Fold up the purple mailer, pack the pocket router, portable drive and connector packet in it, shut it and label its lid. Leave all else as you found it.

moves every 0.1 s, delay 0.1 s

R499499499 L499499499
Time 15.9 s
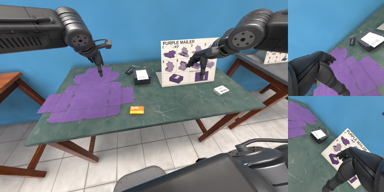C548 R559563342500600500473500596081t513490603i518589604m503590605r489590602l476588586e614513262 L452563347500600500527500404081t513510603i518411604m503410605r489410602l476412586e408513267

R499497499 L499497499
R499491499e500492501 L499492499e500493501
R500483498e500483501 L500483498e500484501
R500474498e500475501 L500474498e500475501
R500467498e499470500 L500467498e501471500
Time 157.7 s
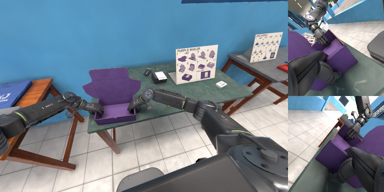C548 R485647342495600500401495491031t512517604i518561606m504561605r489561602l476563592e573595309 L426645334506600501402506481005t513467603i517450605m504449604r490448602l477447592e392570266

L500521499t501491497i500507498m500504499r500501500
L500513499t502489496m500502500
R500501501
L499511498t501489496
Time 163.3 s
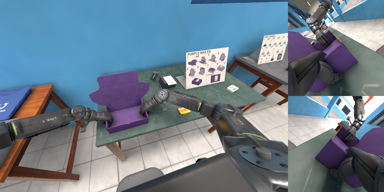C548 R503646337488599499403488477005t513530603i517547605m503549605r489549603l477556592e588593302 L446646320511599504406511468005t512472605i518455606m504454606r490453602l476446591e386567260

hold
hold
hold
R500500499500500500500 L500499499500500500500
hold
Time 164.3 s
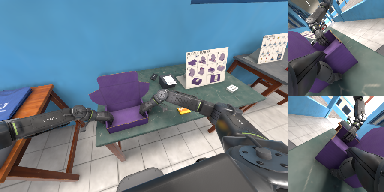C548 R503646337489599498403489476005t513530603i517547605m503549605r489549603l477556592e589593302 L446646320510599504406511469005t512472605i518455606m504454606r490453603l476446591e386567260

hold
Rt501509497i500495498m500498499r500497499 Lt501488496i499506498m500504498
Rt500503499i500498499m500499499r500499500 Lt500496499i500502499m500501499r500501500
Rt500499500i500501500m500501500r500501500l501500500 Lt500501500i500499500m500499500r500499500
Rt500499500i500501500m500502500r500501500l501501500 Lt500501500i500499500m500499500r500498500l500498500
Rt500498500i500502500m500502500r500502500l500503500 Lt500502500i500498500m500498500r500498500l500497500
Rt500498500i500503500m500503500r500503500l500504500 Lt500502500i500498500m500497500r500497500l500496500
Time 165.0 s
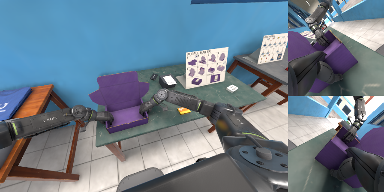C548 R503646337489599498403489476010t513527604i518549605m503551605r489551604l477557592e589593302 L446646320510599504406511469010t512474605i518453606m504452606r490451603l476444591e386567259

Rt500494500i500507500m500506500r500507499l500505500 Lt500505500i500493500m500493500r500494500l500494500
Rt500488500i500513500m500512500r501512499l501510500 Lt500509500i500488500m500489500r500490499l500490500
Rt500488500i500514500m500513500r501510499l501512500 Lt500513499i500484499m500488499r500486499l500485500
Rr500509499l500509500 Lt500509499i500487499m500488499r500489500l501489500
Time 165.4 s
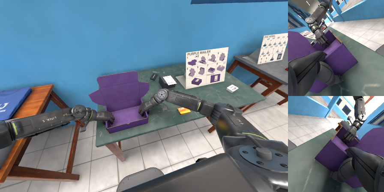C548 R503646337489599499403489477030t513518604i518561605m503561605r490561603l477567592e589593302 L446646320510599504406511469028t512482605i518442606m504442606r490442602l476434592e386567259

Rr500505499 Lm500492500r500492500l501496500
Ll501502500
Rt500499501m500500501 Ll500504500
hold
Ll500501500
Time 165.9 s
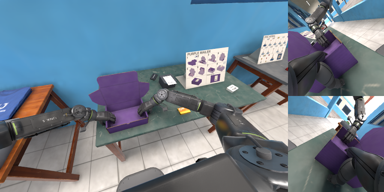C548 R503646337489599498403489477039t512514605i518565605m503565606r490566602l477571592e589593302 L446646320510599504406511469041t512487604i518434605m504434605r490434602l476433592e386567259

R501496499 L501496499
R501490499500500501500 L501490499500500499500
R501475499l500499500 L501474498
R501459498l500498500 L501458497
R501447497l500498500 L501446497
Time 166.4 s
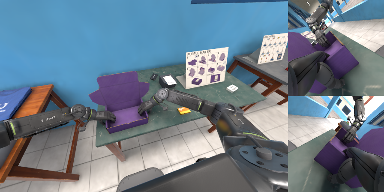C548 R503642336488599498404488477039t512514605i518565605m503565606r490566602l477570592e591590302 L447642320511599504406511469041t512487604i518434605m504434605r490434602l477432592e385563258

R503443497500501500500l500498500 L499443495500499500500
R514450500500506501500 L487450492500494499500
R527460503499511502500 L474460488501489498500
R540471507499516503500 L461471484502484497500
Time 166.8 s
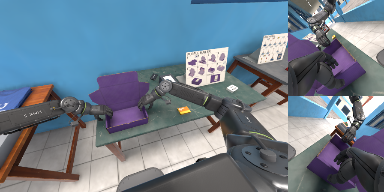C548 R507623336487599499403487482039t512514605i518565605m503565606r490566602l477568592e596584302 L443623318511599505408512464041t512487604i518434605m504434605r490434602l477432592e381554251

R547478508499518504500 L454478481502481496500
R550482509499520504500 L450482480502480496500
R551484510499520504500 L449483481502480496500
R552483511499520504500 L449484481502480496500
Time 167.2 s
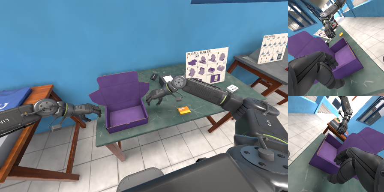C548 R522617340483598502402483503039t512514605i518565605m503565606r490566602l477568592e609576293 L428617313514599510418517445041t512487604i518434605m504434605r490434602l477432592e375552233

R549483510499519504500 L452484482502481496500
R536488507500514503500 L465488486501486498500
R520493503
L493498497500497500500
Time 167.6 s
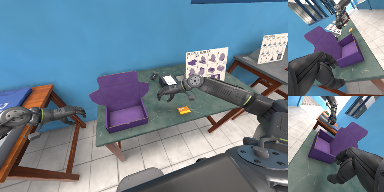C548 R535613343479598504404479520039t512514605i518565605m503565606r490566602l477568592e617569285 L415613309515598515429521433041t512487604i518434605m504434605r490434602l477432592e373554220

L498500499
hold
hold
hold
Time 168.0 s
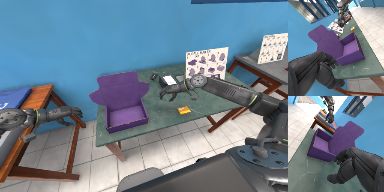C548 R535613343479598505404479520039t512514605i518565605m503565606r490566602l477568592e617568284 L415613308515598515430521432041t512487604i518434605m504434605r490434602l477432592e373554219

hold
R500499498 L500499498
L500498498
hold
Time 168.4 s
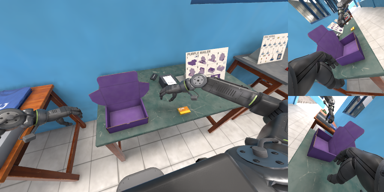C548 R535612343479598505404479520039t512514605i518565605m503565606r490566602l477568592e617568284 L415613308515598514430521432041t512487604i518434605m504434605r490434602l477432592e373554218

hold
hold
hold
B500498501
B502491505
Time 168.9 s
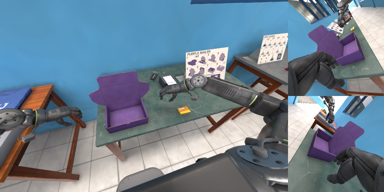C548 R535612343480598505404479520039t512514605i518565605m503565606r490566602l477568592e617568284 L415612308515598515430521432041t512487604i518434605m504434605r490434602l477432592e373554219

B505480512
B507469519
B510459524
B512451529
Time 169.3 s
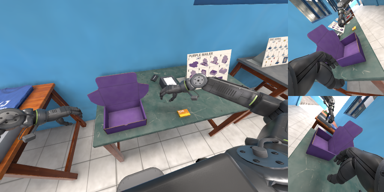C548 R536612343480598505404479520039t512514605i518565605m503565606r490566602l477568592e618568285 L415612308515598515430521432041t512487604i518434605m504434605r490434602l477432592e374554219

B514444534
B516439537
B517435539
B517434540
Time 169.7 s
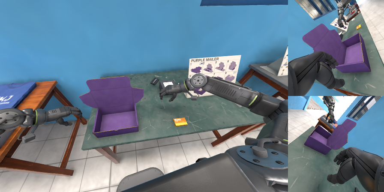C548 R535612343480598505404479520039t512514605i518565605m503565606r490566602l477568592e615568281 L415612308515598515430521432041t512487604i518434605m504434605r490434602l477432592e370554219

B517434540
B516437538
B515442535
B513448531
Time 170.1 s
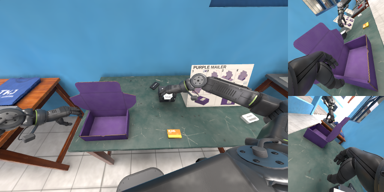C548 R535613343479598504404479520039t512514605i518565605m503565606r490566602l477568592e614568282 L414612308515598514430520432041t512487604i518434605m504434605r490434602l477432592e370554218

B511456527
B508465521
B506476515
B503487508
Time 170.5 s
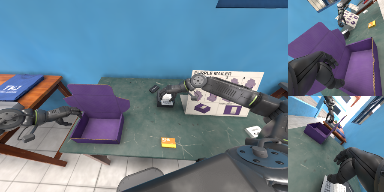C548 R534613342479598504404479520039t512514605i518565605m503565606r490566602l477568592e616568284 L414612308514598514430520432041t512487604i518434605m504434605r490434602l477432592e372554218

hold
hold
L499500498
hold
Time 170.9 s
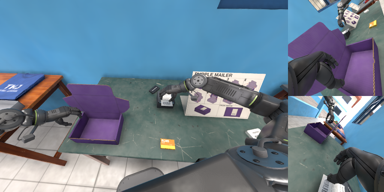C548 R535612343479598505404479520039t512514605i518565605m503565606r490566602l477568592e618568285 L415612308515598515430521432041t512487604i518434605m504434605r490434602l477432592e373554219

hold
hold
hold
hold
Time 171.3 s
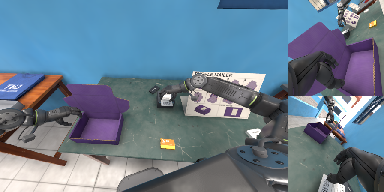C548 R535612343479598505404479520039t512514605i518565605m503565606r490566602l477568592e617568284 L415612308515598514430521432041t512487604i518434605m504434605r490434602l477432592e373554218

R521497492500505499500t500495500i500505501m500505500r500505500l500505500 L480499499500504500500
R542495486500510497500t500489500i500511501m500511500r500511500l500510499 L461498500499508500500
R560497481500515496500t500484500i500515500m500516500r500516500l500513497 L443499500499512500500
R565500478500517495500t500482499i500517499m500517499r500517500l500513495 L436499499499514500500
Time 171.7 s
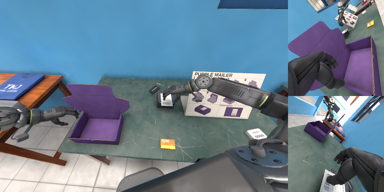C548 R545612340482598506406481528058t512505605i518575606m503575606r490576602l476577591e622559276 L405612308516598512425520437041t512487604i518434605m504434605r490434602l477432592e373554218

R567504477500518495500 L433500498500515500500
R568506478500518495500 L432500498500516500500
R569507478499518495500i500501500 L432500498501517500500
R570507478499518495500 L436500498501516500500
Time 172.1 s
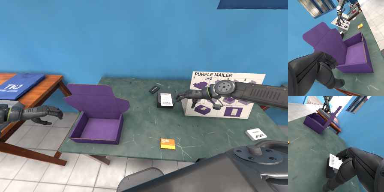C548 R567613333488599509413485546081t512492604i518587605m503586605r490587602l476586587e625540262 L384612308518598510416521451041t512487604i518434605m504434605r490434602l477432592e373555226

R570508478499518495500 L454500498501512500500
R570508477500518495500
R570508477500518495500 L490499498
R570508477500518495500e499496462
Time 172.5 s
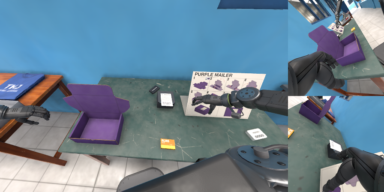C548 R589616326495599511423490563081t512492604i518587605m503586605r490587602l476586587e625534249 L372612307520598509411522460041t512487604i518434605m504434605r490434602l477432592e375556234

R569508477499518494500e499502464
R569509477499518494500e499507465
R568509478499518494500 L500500500
R568509478500518495500
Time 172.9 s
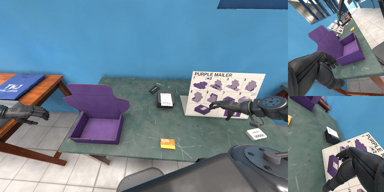C548 R614619319504599510439494579081t512492604i518587605m503586605r490587602l476586587e625535237 L372612307519598508411521460041t512487604i518434605m504434605r490434602l477432592e375556234

R568509478500518495500e498509475
R569509477500519495500e498510478
R569508477499519495500e499511484
R568508478499518495500
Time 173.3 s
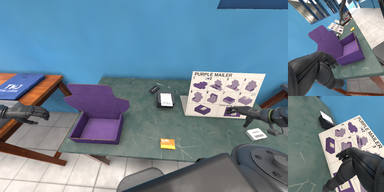C548 R637622312511599509456497590081t512492604i518587605m503586605r490587602l476586587e624539230 L372612307519598508411521460041t512487604i518434605m504434605r490434602l477432592e375556235

R568509479499518494500e500516489
R568511479500518494500e501519492
R566516479500518494500e503522498
R561519480500516495500e504521504
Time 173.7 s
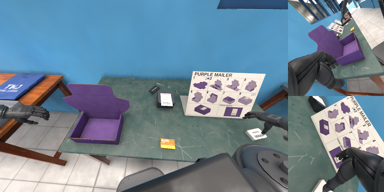C548 R658626305517598506475499597081t512492604i518587605m503586605r490587602l476586587e625545227 L372613308519598508411521460041t512487604i518434605m504434605r490434602l477432592e375557235

R543516486500511496500e503516505
R524509493 Le500497500
R509503498 L500500499
hold
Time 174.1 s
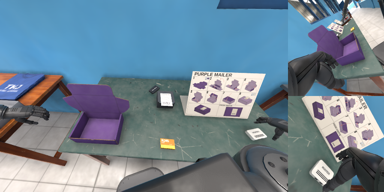C548 R667630302520598504482500598081t512492604i518587605m503586605r490587602l476586587e625549228 L372613307519598508411521460041t512487604i518434605m504434605r490434602l477432592e374556235

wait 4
R500500500
hold
hold
hold
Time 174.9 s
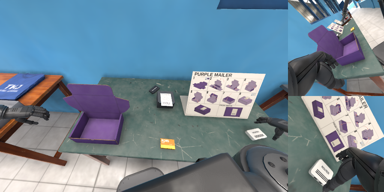C548 R667630303521598504482500598081t512492604i518587605m503586605r490587602l476586587e625549228 L372613307519598508411521460041t512487604i518434605m504434605r490434602l477432592e375556235

R505511500t500501500i500499500r500499500
R510524500m500499500l500499500e502527506 Le501500500
R509536500i500499500e502535508
R506541500t500503500i500497500m500497500r500497500l500499501e501535509
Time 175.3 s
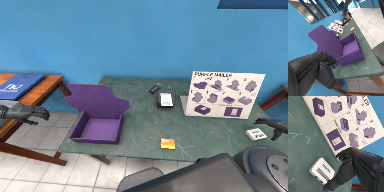C548 R669637303520598504482500598080t512493604i518585605m503586605r490586602l476585587e626555230 L372612307519598508411521460041t512487604i518434605m504434605r490434602l477432592e375556235

R502537500t500507502i500497501m500498501l500499501e501529510
R500529500t500502500i500498500m500498500e499524506
R500518500m500499500e499516504
Re499509501
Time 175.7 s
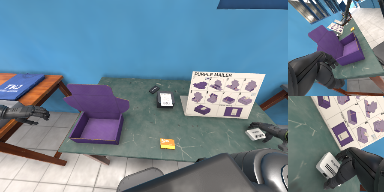C548 R670646303520598504482500598074t512497605i518582606m503583605r490584602l476584588e626564232 L372613307519598508411521460041t512487604i518434605m504434605r490434602l477432592e374556235

Rt500499500
Rt500504500i500497500m500497500r500497500l500498501
Rt500510500i500492500m500491500r500491500l500493503
Rt500512500i500488500m500487500r500488500l500490503
